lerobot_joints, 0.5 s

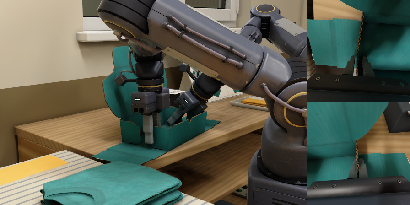R joints 23 58 53 124 -126 68 104, 495 -80 21, 67 3 -74, 4 -100 0, 2. L joints 30 51 59 108 -63 74 62, 424 136 32, -5 0 -100, 3 -100 0, 20. Torso joints 442. Base. Camera -134 952 326, 55 -81 -20, -83 -56 1
{"right_j1.pos": 22.7, "right_j2.pos": 58.3, "right_j3.pos": 53.5, "right_j4.pos": 123.9, "right_j5.pos": -125.7, "right_j6.pos": 67.6, "right_j7.pos": 103.9, "right_grip.pos": 2, "left_j1.pos": 29.6, "left_j2.pos": 50.9, "left_j3.pos": 59.4, "left_j4.pos": 107.6, "left_j5.pos": -63.3, "left_j6.pos": 74.0, "left_j7.pos": 61.6, "left_grip.pos": 18, "t1.pos": 441.7, "forward.pos": 0.0, "left.pos": 0.0, "turn_left.pos": 0.0}

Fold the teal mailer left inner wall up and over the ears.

{"right_j1.pos": 22.7, "right_j2.pos": 59.1, "right_j3.pos": 52.9, "right_j4.pos": 123.8, "right_j5.pos": -126.6, "right_j6.pos": 67.5, "right_j7.pos": 104.4, "right_grip.pos": 0, "left_j1.pos": 33.5, "left_j2.pos": 43.5, "left_j3.pos": 66.9, "left_j4.pos": 104.2, "left_j5.pos": -55.6, "left_j6.pos": 79.4, "left_j7.pos": 55.5, "left_grip.pos": 47, "t1.pos": 440.6, "forward.pos": 0.0, "left.pos": 0.0, "turn_left.pos": 0.0}
